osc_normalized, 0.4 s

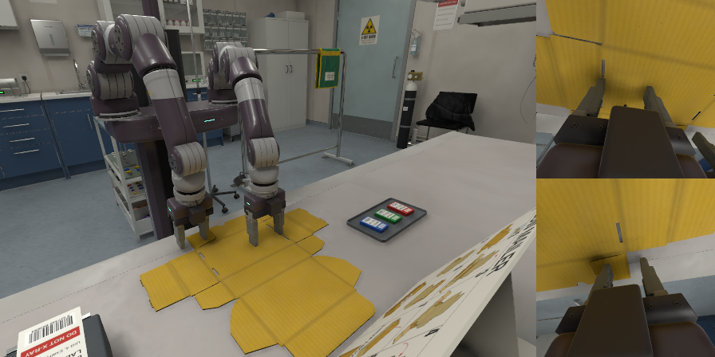R 448 -148 24, -17 -2 -98, 2 -100 2, 50. L 544 13 15, 0 0 -100, 0 -100 0, 70. Base. Camera 1037 -339 428, -74 55 -39, 60 80 -3

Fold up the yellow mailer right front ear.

[0.016, -0.136, 0.196, 0.000, 0.000, 0.000, -0.07, 0.000, 0.000, 0.000, 0.000, 0.000, 0.000, -0.49, 0.000, 0.000, 0.000]
